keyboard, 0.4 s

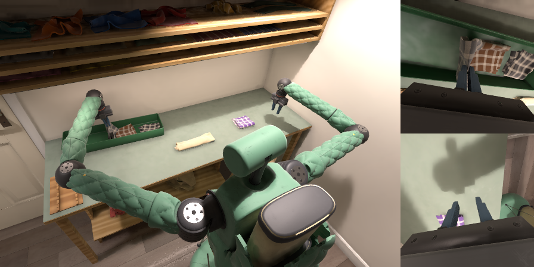R 580 913 1262, 0 100 0, 52 0 -86, 39. L -549 918 1058, 10 99 4, 92 -11 37, 5. Base. Camera 1045, 3 68 74, 100 -4 0

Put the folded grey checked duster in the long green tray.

L> a32 f16 s13 i1 q1 l3
